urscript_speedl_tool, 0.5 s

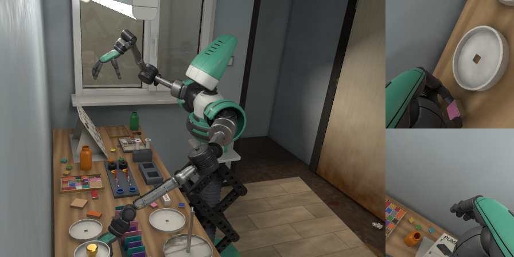R -389 411 1670, 0 100 0, -95 0 -32, 96, tips 15 -12 123, 21 106 124, 4 106 125, -13 107 122, -28 104 102. L -249 915 931, 9 92 -39, 98 -1 20, 13, tips 15 -26 124, 16 -64 125, 6 -44 70, -10 -40 61, -21 -39 56. Base. Camera 933, 3 36 93, 100 -9 0

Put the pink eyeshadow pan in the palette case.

speedl(in_tool([0.000, 0.000, 0.000, 0.00, 0.00, 0.00]), a=5) # right
rq_move(0) # right
set_thumb([0.000, 0.000, 0.000]) # right
set_index([0.000, 0.000, 0.000]) # right
set_middle([0.000, 0.000, 0.000]) # right
set_ring([0.000, 0.000, 0.000]) # right
set_little([0.000, 0.000, 0.000]) # right
speedl(in_tool([0.005, 0.023, -0.110, -0.01, 0.02, 0.06]), a=5) # left
rq_move(255) # left
set_thumb([0.000, 0.000, 0.000]) # left
set_index([0.000, 0.003, 0.000]) # left
set_middle([0.000, 0.000, -0.006]) # left
set_ring([0.001, -0.002, -0.007]) # left
set_little([-0.002, 0.000, -0.005]) # left
set_base([0.000, 0.000, 0.000])
